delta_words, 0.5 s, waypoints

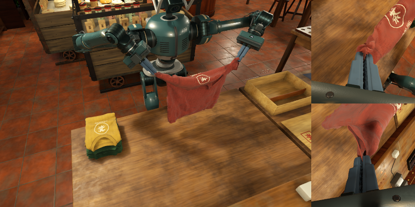R -21 463 699, 66 75 -9, 75 -66 6, 2. L 386 488 827, -52 70 -49, -75 -10 66, 3. Base. Camera 1691, -1 68 73, 100 2 0

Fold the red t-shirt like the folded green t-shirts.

R right 8 up 49 near 1 tipnear 6 ccw 3 tipright 1 close 2 L right 26 up 65 away 10 tipnear 10 cw 7 tipright 3 close 1
